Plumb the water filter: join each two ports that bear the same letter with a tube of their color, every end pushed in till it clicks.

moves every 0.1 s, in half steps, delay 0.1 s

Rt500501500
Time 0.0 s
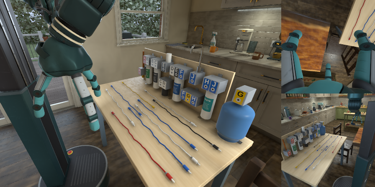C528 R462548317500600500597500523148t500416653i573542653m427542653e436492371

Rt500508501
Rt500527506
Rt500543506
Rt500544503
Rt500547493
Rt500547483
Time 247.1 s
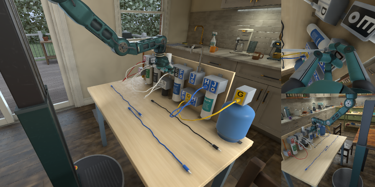C528 R551583484558575530567434535021t500529607i510506650m486508652e472532441

R497500497
R495500497
hold
R497500497500502500500
hold
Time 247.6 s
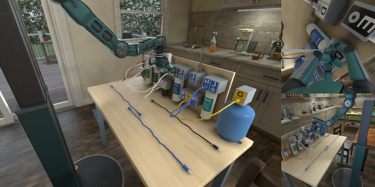C528 R551583484559575531566434535021t500529607i510506650m486508652e471534441

hold
Ri495497495m504498498
Ri512507498m496502500
Rm495503500
Ri512507498
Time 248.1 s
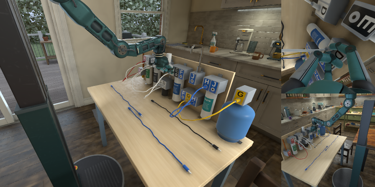C528 R551583484559575530567434534028t500529607i517510648m483510652e471534441

Ri504502502m499501500
Ri497498503m502499500
Ri494497504
Rm502499500
hold
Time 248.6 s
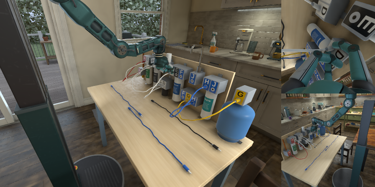C528 R551583484559575530567434534029t500529607i517510652m483510652e471534441

Rm501499500
hold
hold
R491476494500498500500
R485454488500496500500
R484452475501486498500
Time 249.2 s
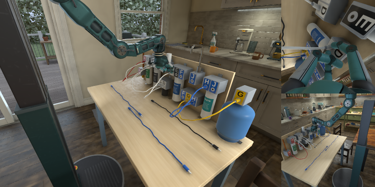C528 R549577482559575531566433535027t500529607i516509652m484509652e470535440

R488468466503474497500
R494484461503466497500
R499492465503464497500
R501496465503464497500
R501498465503464497500
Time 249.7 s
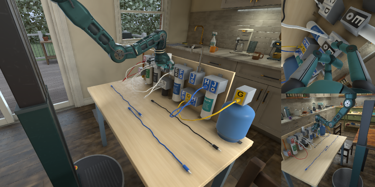C528 R547574474550572548552431550027t500529607i516509652m484509652e469539432

R501496465503464497500
R500496467502464499500
R500496469502466499500
R501498473502470499500
R501498480502478499500
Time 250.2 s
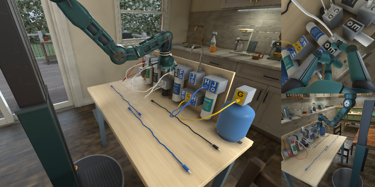C528 R547573466533570564532428562027t500529607i516509652m484509652e472538425

R502498484502484499500
hold
R499500498500496500500
hold
hold
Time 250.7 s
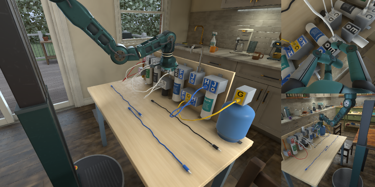C528 R547573464529569566528428563027t500529607i516509652m484509652e473538424

hold
R500506500
R500516500e500516500
R500528500e500530500
R500538500e500542500
R502546501e500544500
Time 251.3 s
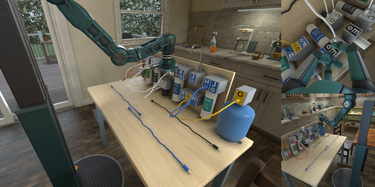C528 R547577464529569566528428563027t500529607i516509652m484509652e473543424

R500556500e496548499
R500554500e496546499
R500548500e498544499
R500538500e500544500
R500542500e500546500
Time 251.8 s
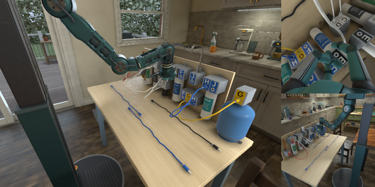C528 R547590464529569566529428563027t500529607i516509652m484509652e473555424

R500546500e500546500
R500548500e498546499
R500542500e500544500
R500542500e500544500
R500542500e500544500
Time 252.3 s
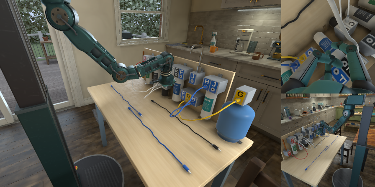C528 R547602464529569566529428563027t500529607i516509652m484509652e473566424

R500542500e500544500
R500544500e498544499
R500542500e500544500
R500544500e500546500
R500544500e500546500
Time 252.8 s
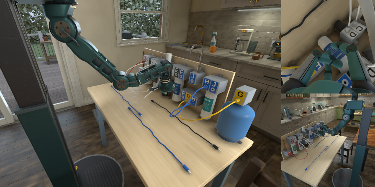C528 R547614464529569566528428563027t500529607i516509652m484509652e473578424

R500544500e500546500
R500540500e500544500
R500530500e502540501
R500516500e502524501
hold
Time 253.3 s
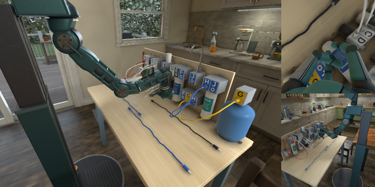C528 R547623464529569566528428563027t500529607i516509652m484509652e473588424

hold
hold
hold
hold
R498506501500490500500
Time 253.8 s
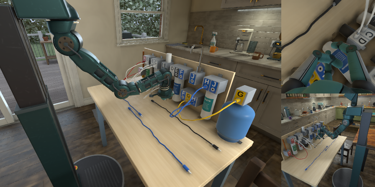C528 R547623464529569566528428563027t500529607i516509652m484509652e473588424

R497508503500480500500
R497510503500470500500
R497510505500464500500
R492512508498460499500
R488512513499460498500
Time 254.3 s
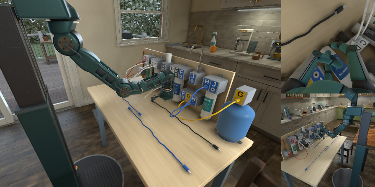C528 R545625466511569571511428568027t500529607i516509652m484509652e477584424

R483512518498462499500
R478510519498462499500
R474510522498460499500
R471510525498460499500
R467508533498462499500
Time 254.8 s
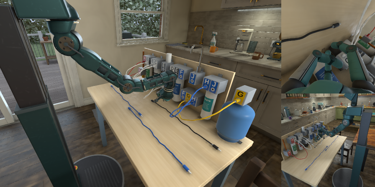C528 R539628471486570570486429569027t500529607i516509652m484509652e480580427

R462508535498462499500
R462506534498466499500
R465506530498468499500
R473504524498476499500
R481502518498482499500
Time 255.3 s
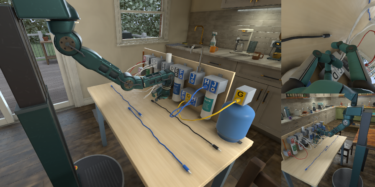C528 R529630479466572561465430563027t500529607i516509652m484509652e480579433

R487502509
R495500505500496500500
hold
R500500500
hold
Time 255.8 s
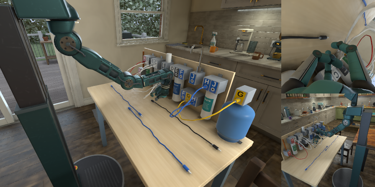C528 R527630480464572560463430562027t500529607i516509652m484509652e480578434

hold
R497522503
R494544507
R492554508
R496550507
R497542505
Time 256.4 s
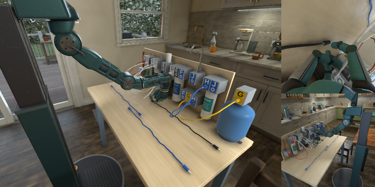C528 R526639481464572560463430561027t500529607i516509652m484509652e479579435

R497532503
R499518502
R499506502
hold
hold
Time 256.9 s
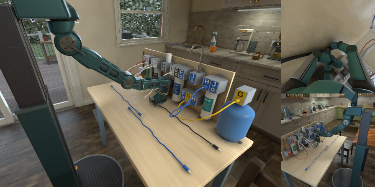C528 R526644482464572560463430561027t500529607i516509652m485509652e480578435

Ri491495501
Ri480489491m506496501
Ri478487487m520488489
Ri478487484
Ri482489487m521488487
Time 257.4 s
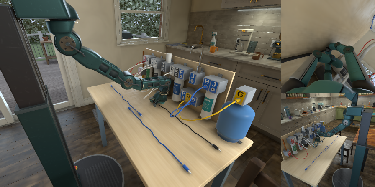C528 R526643482464572560463430561022t500529607i511506652m486508653e480578435

hold
hold
Ri482490488
Rm520488487
hold
hold
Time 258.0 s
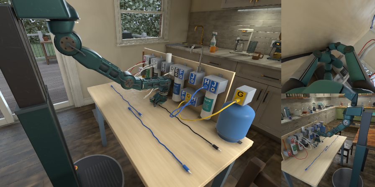C528 R526643482464572560463430561022t500529607i511506652m486508653e480578435

hold
R500478494500502500500
R493456486502504499500
R479456461507510498500
R459474436511514499500
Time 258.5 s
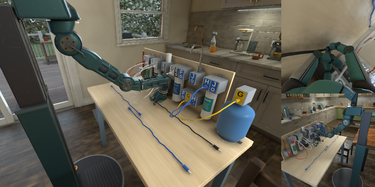C528 R524637479467571562464430561022t500529607i511506652m486508653e475584432

R446486414516518500500
R442490406519520499500
R440492404519520499500
R442494406517520498500
R446494414515518498500
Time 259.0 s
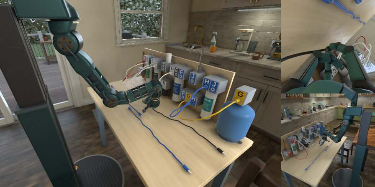C528 R511634456481561576473422556022t500529607i511506652m486508653e453601415

R451494425513514497500
R462496440511510497500
R472498456509508498500
R486500476
hold
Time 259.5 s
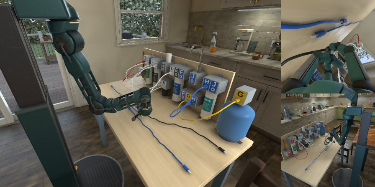C528 R502633442490555583477418551022t500529607i511506652m486508653e441605410

R500500500500500500500
hold
hold
hold
R500494500e500494500
R500484500e500484500
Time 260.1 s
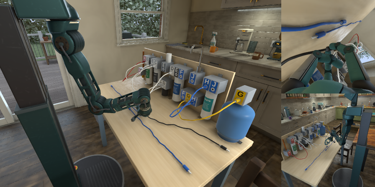C528 R502632442490555583477417551022t500529607i511506652m486508653e441605410

R500472500e500472500
R500462500e500462500
R500452500e502456501
R500444500e504454499
R500450500e502456501
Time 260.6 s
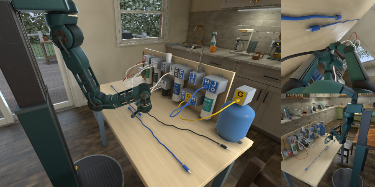C528 R502623442490555583477418551022t500529607i511506652m486508653e441595410

R500456500e500456500
R500458500e500456500
R500456500e500456500
R500456500e500456500
R500454500e500456500
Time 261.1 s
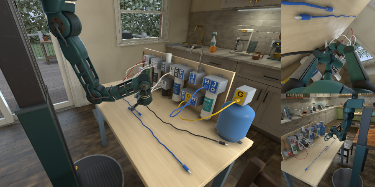C528 R502611442490555583477418551022t500529607i511506652m486508653e441584410

R500458500e500456500
R500458500e500456500
R500456500e500456500
R500456500e500456500
R500458500e500456500
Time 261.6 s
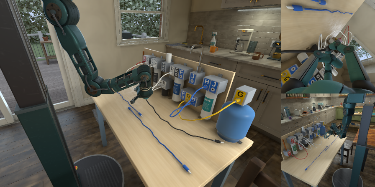C528 R502600442490555583477418551022t500529607i511506652m486508653e441573409

R500458500e500456500
R500456500e500456500
R500456500e500456500
R500456500e500456500
R500460500e498456499
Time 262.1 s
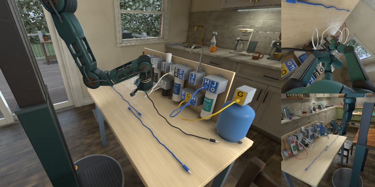C528 R502589442490555583477418551022t500529607i511506652m487508653e441561410

R499468502e496456501
R499480502e496470501
R498490499
hold
hold
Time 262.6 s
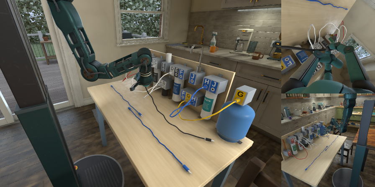C528 R502583442490555583477418551022t500529607i511506652m487508653e441555410

hold
hold
R500498525498510501500
R498500549497520505500
R496500571496528507500
